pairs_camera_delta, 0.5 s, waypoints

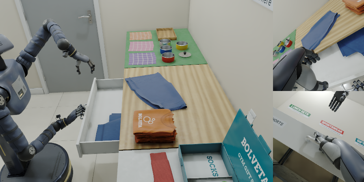R -362 171 1684, 88 10 46, 32 -85 -41, 0, tips 64 96 80, 23 80 105, 5 84 111, -13 78 106, -31 69 91. L -333 -125 1538, 5 83 55, -99 11 -9, 65, tips 15 -7 124, 21 -87 126, 4 -87 125, -13 -88 121, -28 -89 109. Base. Camera 1052, -5 -83 -55

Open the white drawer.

R: position x=-84 y=+4 z=+4 rotation rx=+0.0 ry=+0.3 rz=-0.8 index index_x=+1 index_y=-2 index_z=-2 middle middle_x=+0 middle_y=+0 middle_z=+0 ring ring_x=+0 ring_y=+0 ring_z=+0 little little_x=+0 little_y=-1 little_z=+0 | L: position x=-1 y=-1 z=+0 rotation rx=+0.0 ry=+0.0 rz=-0.1 grip=+1 thumb thumb_x=+0 thumb_y=+0 thumb_z=+0 middle middle_x=+0 middle_y=+0 middle_z=+0 ring ring_x=+0 ring_y=+0 ring_z=+0 little little_x=+0 little_y=+0 little_z=+0 | base forward=+0 left=+0 turn_left=+0.0
